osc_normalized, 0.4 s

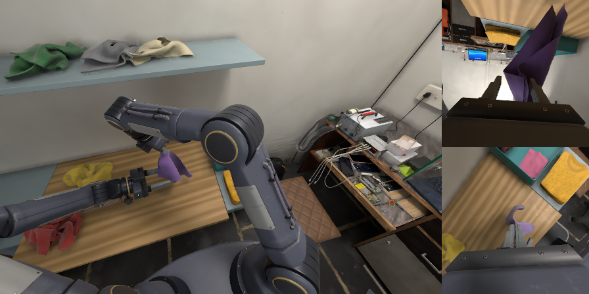R 505 77 1109, 22 -22 -95, -70 -71 0, 2. L 462 99 1003, 20 -95 -25, 98 21 0, 60. Base. Camera 50 -20 1572, 65 -19 -73, -28 -96 0

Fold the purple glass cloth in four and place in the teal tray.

[0.000, 0.000, 0.000, 0.000, 0.000, 0.000, 1.00, 0.037, 0.010, -0.002, -0.001, 0.000, 0.006, 0.31, 0.000, 0.000, 0.000]
